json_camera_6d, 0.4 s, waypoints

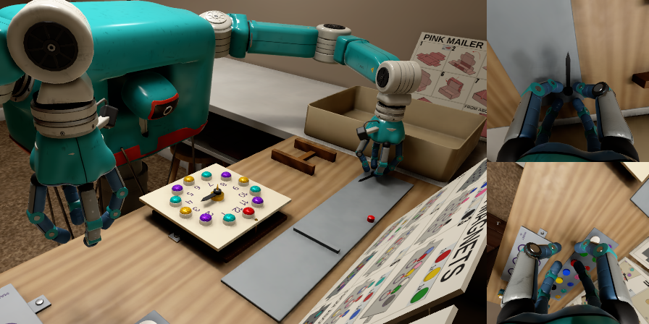R -188 76 446, -7 88 46, 61 40 -69, 31, tips 0 -22 123, 22 0 123, 0 22 123, -22 0 123. L 309 14 880, -5 89 46, -99 -11 9, 25, tips 0 19 123, 19 0 123, 0 -19 123, -19 0 123. Base. Camera 419, 6 -89 -46
{"right": {"position": [-0.188, 0.076, 0.446], "rotation": [0.793, -0.234, 0.562, 0.605, 0.403, -0.686], "gripper": 0.031, "thumb": [0.000, -0.022, 0.123], "index": [0.022, 0.000, 0.123], "middle": [0.000, 0.022, 0.123], "ring": [-0.022, 0.000, 0.123]}, "left": {"position": [0.309, 0.014, 0.880], "rotation": [-0.131, 0.448, -0.885, -0.990, -0.107, 0.092], "gripper": 0.025, "thumb": [0.000, 0.019, 0.123], "index": [0.019, 0.000, 0.123], "middle": [0.000, -0.019, 0.123], "ring": [-0.019, 0.000, 0.123]}, "base": [0.000, 0.000, 0.000]}

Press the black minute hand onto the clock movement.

{"right": {"position": [-0.188, 0.076, 0.446], "rotation": [0.793, -0.234, 0.562, 0.605, 0.403, -0.686], "gripper": 0.031, "thumb": [0.000, -0.022, 0.123], "index": [0.022, 0.000, 0.123], "middle": [0.000, 0.022, 0.123], "ring": [-0.022, 0.000, 0.123]}, "left": {"position": [0.309, 0.023, 0.884], "rotation": [-0.131, 0.447, -0.885, -0.990, -0.107, 0.092], "gripper": 0.025, "thumb": [0.000, 0.019, 0.123], "index": [0.019, 0.000, 0.123], "middle": [0.000, -0.019, 0.123], "ring": [-0.020, 0.000, 0.124]}, "base": [0.000, 0.000, 0.000]}
